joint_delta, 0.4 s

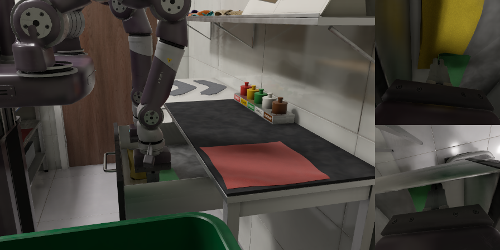R joints 1 54 40 104 0 -19 -91, 294 -193 753, 1 0 -100, -100 1 -1, 3. L joints -36 41 63 76 10 1 -65, 294 20 756, 0 0 -100, 100 -1 0, 3. Torso joints 776. Base. Camera 209 -997 1208, 21 93 -31, 98 -22 0

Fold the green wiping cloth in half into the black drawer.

R500512527507500454500499 L473451615431532503494499 B500500500
